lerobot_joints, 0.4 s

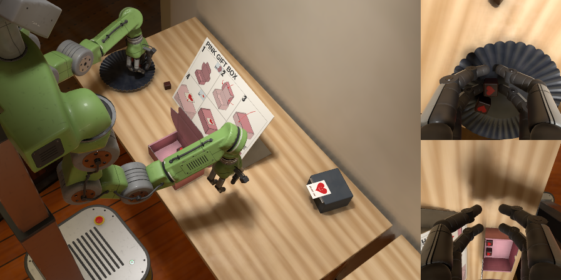R joints 20 -20 62 72 63 -151 -137, 437 -326 146, 0 0 -100, -100 0 0, 26, tips 18 -21 147, 18 21 147, -18 21 147, -18 -21 147. L joints 18 14 44 29 39 -104 32, 570 329 35, 4 -11 -99, -95 -31 0, 9, tips 18 15 145, 18 -10 144, -18 -18 146, -18 19 146. Torso joints 758. Base. Camera -162 -839 1547, 40 39 -83, 76 -65 5
{"right_j1.pos": 20.0, "right_j2.pos": -19.7, "right_j3.pos": 62.0, "right_j4.pos": 72.0, "right_j5.pos": 63.3, "right_j6.pos": -151.5, "right_j7.pos": -137.2, "right_grip.pos": 21, "right_thumb_x.pos": 18.4, "right_thumb_y.pos": -21.4, "right_thumb_z.pos": 146.6, "right_index_x.pos": 18.4, "right_index_y.pos": 20.5, "right_index_z.pos": 146.7, "right_middle_x.pos": -18.4, "right_middle_y.pos": 21.0, "right_middle_z.pos": 146.7, "right_ring_x.pos": -18.4, "right_ring_y.pos": -21.1, "right_ring_z.pos": 146.7, "left_j1.pos": 18.3, "left_j2.pos": 13.6, "left_j3.pos": 43.9, "left_j4.pos": 28.9, "left_j5.pos": 39.3, "left_j6.pos": -104.2, "left_j7.pos": 32.2, "left_grip.pos": 7, "left_thumb_x.pos": 18.4, "left_thumb_y.pos": 14.8, "left_thumb_z.pos": 144.6, "left_index_x.pos": 18.4, "left_index_y.pos": -9.8, "left_index_z.pos": 143.6, "left_middle_x.pos": -18.4, "left_middle_y.pos": -18.4, "left_middle_z.pos": 146.3, "left_ring_x.pos": -18.4, "left_ring_y.pos": 19.0, "left_ring_z.pos": 146.3, "t1.pos": 758.0, "forward.pos": 0.0, "left.pos": 0.0, "turn_left.pos": 0.0}

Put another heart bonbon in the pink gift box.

{"right_j1.pos": 20.1, "right_j2.pos": -19.7, "right_j3.pos": 62.0, "right_j4.pos": 72.0, "right_j5.pos": 63.3, "right_j6.pos": -151.5, "right_j7.pos": -137.2, "right_grip.pos": 20, "right_thumb_x.pos": 18.4, "right_thumb_y.pos": -21.5, "right_thumb_z.pos": 146.6, "right_index_x.pos": 18.4, "right_index_y.pos": 20.8, "right_index_z.pos": 146.8, "right_middle_x.pos": -18.4, "right_middle_y.pos": 21.3, "right_middle_z.pos": 146.8, "right_ring_x.pos": -18.4, "right_ring_y.pos": -21.3, "right_ring_z.pos": 146.8, "left_j1.pos": 14.6, "left_j2.pos": 2.3, "left_j3.pos": 58.4, "left_j4.pos": 34.1, "left_j5.pos": 46.0, "left_j6.pos": -117.5, "left_j7.pos": 29.0, "left_grip.pos": 0, "left_thumb_x.pos": 18.4, "left_thumb_y.pos": 1.1, "left_thumb_z.pos": 138.1, "left_index_x.pos": 18.4, "left_index_y.pos": 7.9, "left_index_z.pos": 133.7, "left_middle_x.pos": -18.4, "left_middle_y.pos": 8.6, "left_middle_z.pos": 133.4, "left_ring_x.pos": -18.4, "left_ring_y.pos": -7.9, "left_ring_z.pos": 133.3, "t1.pos": 757.9, "forward.pos": 0.1, "left.pos": 0.1, "turn_left.pos": 0.0}
